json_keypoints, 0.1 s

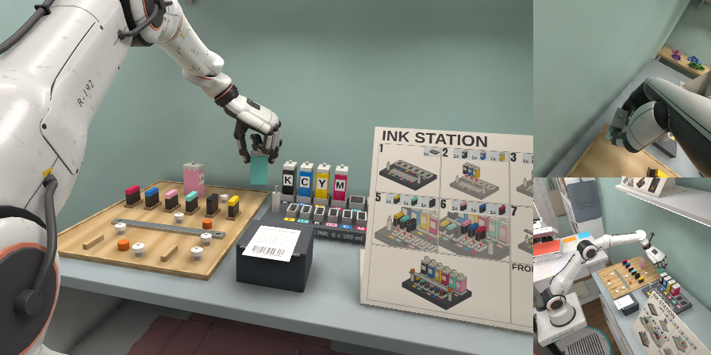R 859 -2 124, 28 5 -96, 22 -98 1, 26, tips 21 32 177, 22 99 178, 9 61 100, -14 57 90, -30 56 81. Base. Camera -72 -251 347, 93 23 -28, 24 -97 2
{"arm": {"points": [825.5, -8.5, 239.1, 853.7, 20.2, 123.6, 863.9, -25.1, 124.3], "thumb": [21.3, 32.4, 176.5], "index": [21.6, 98.9, 178.2], "middle": [8.9, 61.5, 100.1], "ring": [-14.2, 56.6, 89.8], "little": [-29.9, 55.7, 80.5]}, "base": [0.0, 0.0, 0.000]}

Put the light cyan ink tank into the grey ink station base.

{"arm": {"points": [821.4, -41.3, 285.0, 848.5, -15.6, 169.9, 859.2, -45.3, 170.1], "thumb": [22.2, 43.4, 174.5], "index": [22.4, 88.1, 176.2], "middle": [8.8, 61.5, 96.6], "ring": [-14.2, 57.6, 85.8], "little": [-29.0, 56.5, 77.4]}, "base": [0.1, -0.1, 0.000]}
